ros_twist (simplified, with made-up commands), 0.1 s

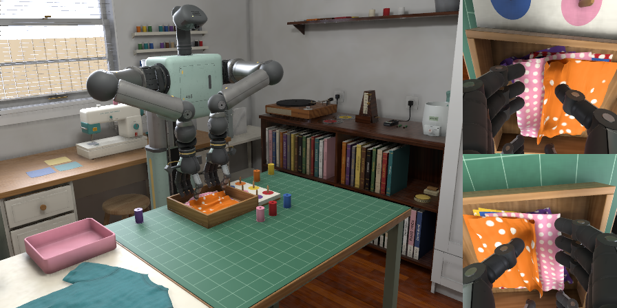R 372 -260 74, 0 4 -100, -100 3 0, 36, tips 0 -28 145, 23 26 147, 0 26 147, -23 26 146. L 375 -127 75, 0 -5 -100, 100 -2 0, 35, tips 0 27 145, 23 -26 147, 0 -26 147, -23 -26 147. Base. Camera 1536 -1150 624, -70 66 -27, 69 72 -4

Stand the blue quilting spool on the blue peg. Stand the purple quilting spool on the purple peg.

right_twist: {linear: {x: 0.035, y: -0.006, z: 0.067}, angular: {x: -0.10, y: -0.07, z: 0.01}}
right_gripper: {position: 0.036}
right_thumb: {thumb_x: 0.000, thumb_y: 0.000, thumb_z: 0.000}
right_index: {index_x: 0.000, index_y: 0.000, index_z: 0.000}
right_middle: {middle_x: 0.000, middle_y: 0.000, middle_z: 0.000}
right_ring: {ring_x: 0.000, ring_y: 0.000, ring_z: 0.000}
left_twist: {linear: {x: 0.032, y: 0.004, z: 0.060}, angular: {x: 0.09, y: 0.03, z: 0.00}}
left_gripper: {position: 0.036}
left_thumb: {thumb_x: 0.000, thumb_y: 0.000, thumb_z: 0.000}
left_index: {index_x: 0.000, index_y: 0.000, index_z: 0.000}
left_middle: {middle_x: 0.000, middle_y: 0.000, middle_z: 0.000}
left_ring: {ring_x: 0.000, ring_y: 0.000, ring_z: 0.000}
cmd_vel: {linear: {x: 0.000, y: 0.000}, angular: {z: 0.00}}
